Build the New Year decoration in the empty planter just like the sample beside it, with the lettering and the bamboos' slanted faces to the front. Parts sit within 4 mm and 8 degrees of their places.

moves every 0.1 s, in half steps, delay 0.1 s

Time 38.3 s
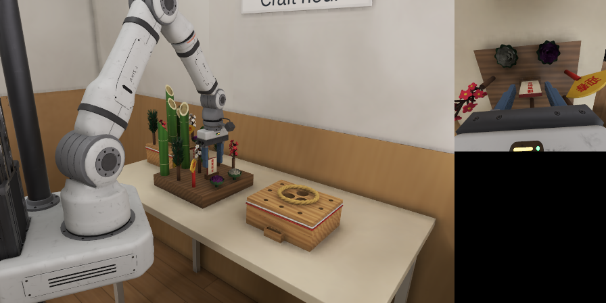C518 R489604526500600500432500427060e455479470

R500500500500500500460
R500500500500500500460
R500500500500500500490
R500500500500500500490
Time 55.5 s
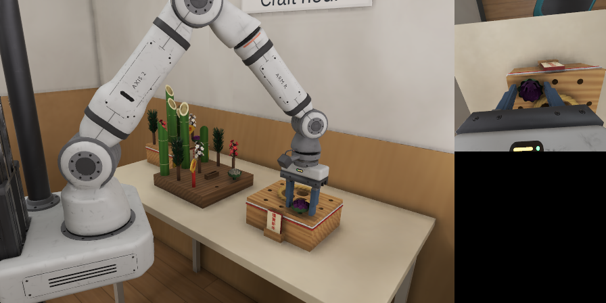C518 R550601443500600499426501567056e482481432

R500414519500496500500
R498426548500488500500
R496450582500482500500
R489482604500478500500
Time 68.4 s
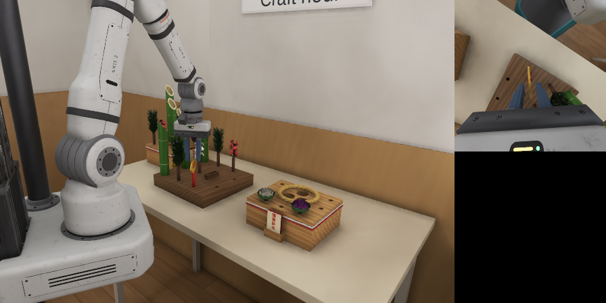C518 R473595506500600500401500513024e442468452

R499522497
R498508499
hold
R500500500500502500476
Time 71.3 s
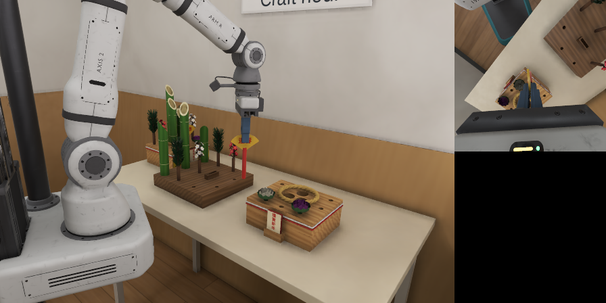C518 R517566470500600500502500600003e444464432

R572490441498568499500
R572494441500568500500
R571502443501566498500
R566514447498562499500
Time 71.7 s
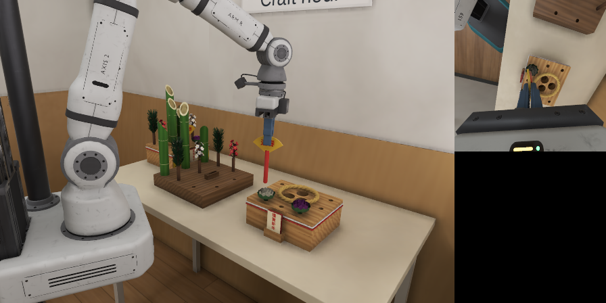C518 R532565458499600501548500588003e453466432

R548530461498546499500
R525542478498526499500
R508538491
R502524497
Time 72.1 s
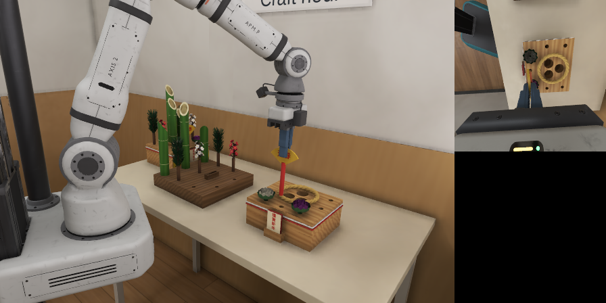C518 R539572452500600500567500575003e460469432

R500510500500500500500
hold
hold
R500500500
hold
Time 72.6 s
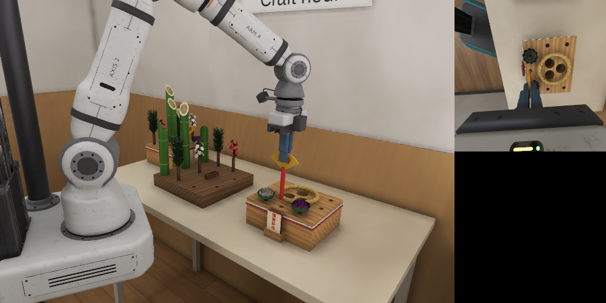C518 R539573452500600500567500575003e461469432

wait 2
R501512498503500499500
R503524499504500498500
R501526498504500498500
R500522500
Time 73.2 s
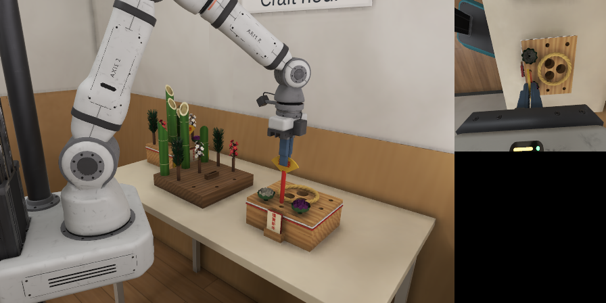C518 R539577452501600502567498575003e462470432

R500520500
R500524500
R500534500
R497540501
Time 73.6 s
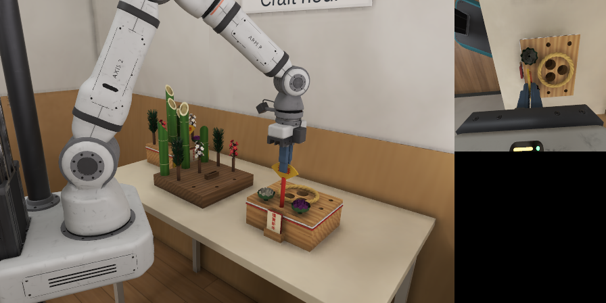C518 R539582452501600502567498575003e465471432

R500540500
R500530500
R498516499
hold
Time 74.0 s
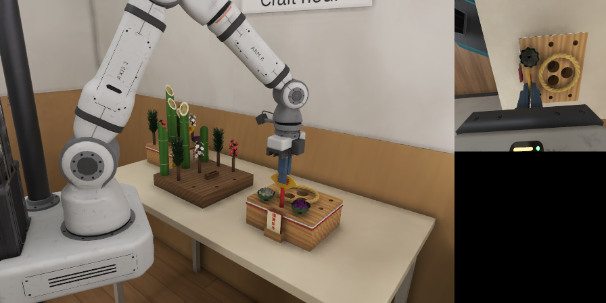C518 R539589452501600502567498575003e468472433

hold
R500500500
hold
R500500500500500500515
hold
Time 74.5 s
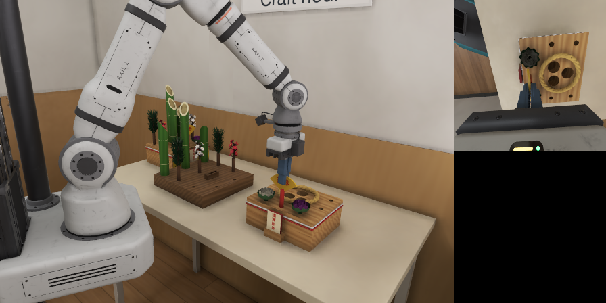C518 R539589452501600502567498575003e468472433

hold
hold
hold
hold
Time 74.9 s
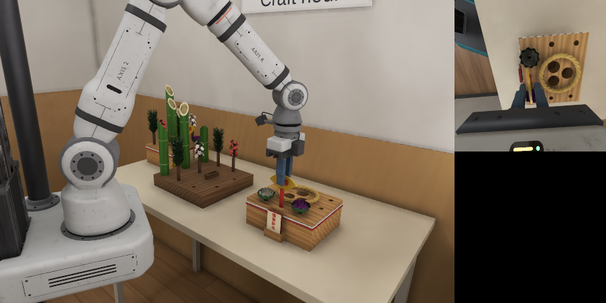C518 R539589452501600502567498575018e468472433

hold
hold
hold
hold
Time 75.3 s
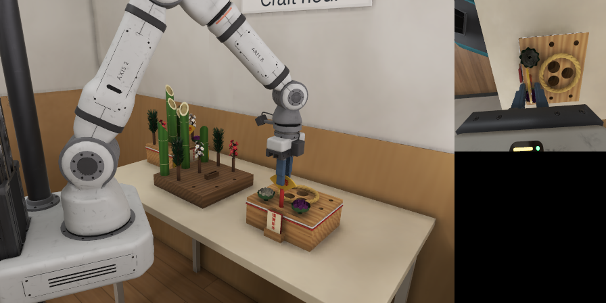C518 R539589452501600502567498575018e468472433

R500478500
R498454503500498500500
R487438518500480500500
R472438537500460500525
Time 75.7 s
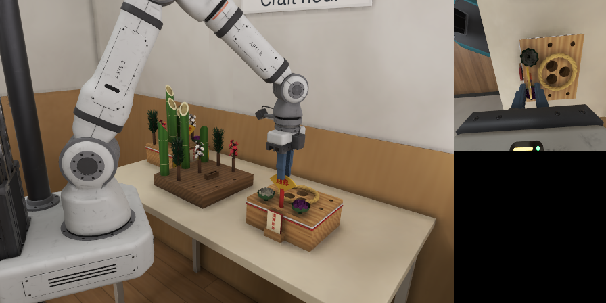C518 R538581453501600502563498578018e464470433

R462454554500444500500
R454472563500436500500
R451488566499430502500
R450492568499430502500
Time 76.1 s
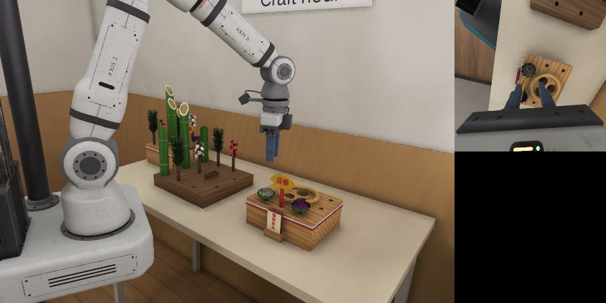C518 R529575465500600502525498597043e456468435

R450496565502430501500
R450498565502430501500
R450498565500430500500
R451500566500430500500
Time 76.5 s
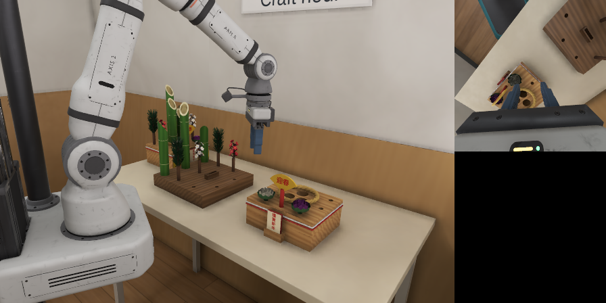C518 R519574479499600501475499597043e451467438

R451500566502430501500
R451500566502430501500
R451498566500430500500
R451498566500430500500
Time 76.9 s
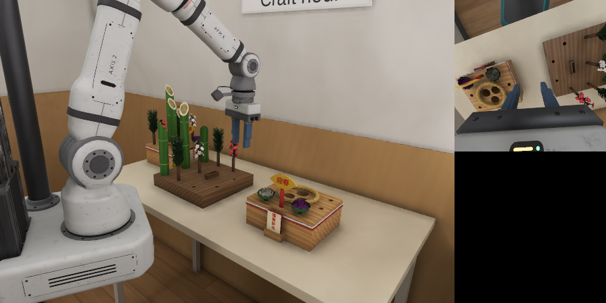C518 R509574492499600500432499573043e449467442

R451500566500430500500
R451500566502430501500
R450500565502430501500
R450498565502430501500
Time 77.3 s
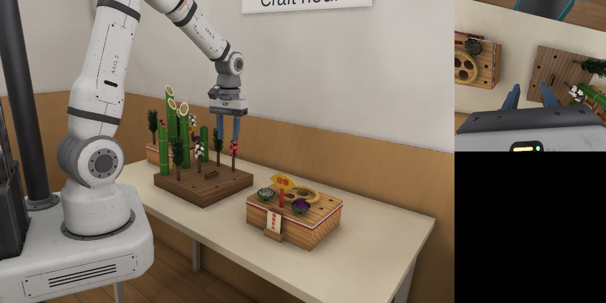C518 R499574506499600500405500532043e447467447

R451500566500430500500
R451500566500430500500
R451500566502430501500
R451502566502432501500
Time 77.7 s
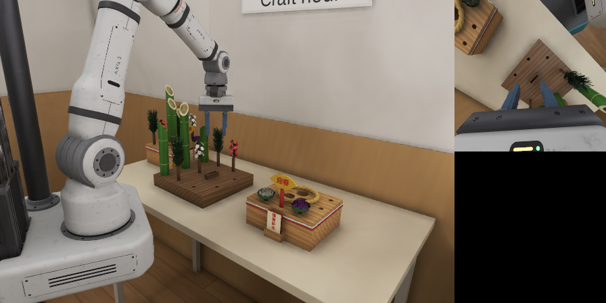C518 R489574519500600499401500483043e445469453

R451506566502432501500
R451512566502430501500
R454522563502432501500
R458534556502440501500
